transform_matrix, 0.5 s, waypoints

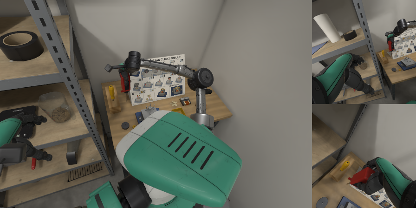R 534 -120 282, 2 0 -100, 98 -20 2, 36, tips 16 21 124, 21 71 125, 4 72 126, -13 69 122, -27 67 109. L 278 253 457, 14 -37 -92, -96 17 -21, 90, tips 15 6 125, 21 -99 125, 4 -100 125, -12 -100 122, -28 -99 105. Base. Camera -17 157 850, 45 -44 -77, -60 -80 11
right matrix: 0.200 0.980 0.017 0.534 0.980 -0.200 0.001 -0.120 0.004 0.017 -1.000 0.282; gripper: 0.036; thumb: 0.016 0.021 0.124; index: 0.021 0.071 0.125; middle: 0.004 0.072 0.126; ring: -0.013 0.069 0.122; little: -0.027 0.067 0.109
left matrix: -0.232 -0.963 0.137 0.278 -0.915 0.168 -0.366 0.253 0.330 -0.211 -0.920 0.457; gripper: 0.090; thumb: 0.015 0.006 0.125; index: 0.021 -0.099 0.125; middle: 0.004 -0.100 0.125; ring: -0.012 -0.100 0.122; little: -0.028 -0.099 0.105
base: 0.000 0.000 0.000

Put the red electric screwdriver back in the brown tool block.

right matrix: 0.283 0.959 0.022 0.646 0.959 -0.283 0.003 -0.112 0.009 0.020 -1.000 0.278; gripper: 0.021; thumb: 0.016 0.060 0.109; index: 0.020 0.050 0.119; middle: 0.004 0.059 0.122; ring: -0.012 0.063 0.120
left matrix: -0.232 -0.963 0.137 0.277 -0.915 0.168 -0.367 0.253 0.330 -0.211 -0.920 0.457; thumb: 0.015 0.005 0.125; ring: -0.012 -0.099 0.122; little: -0.028 -0.100 0.105
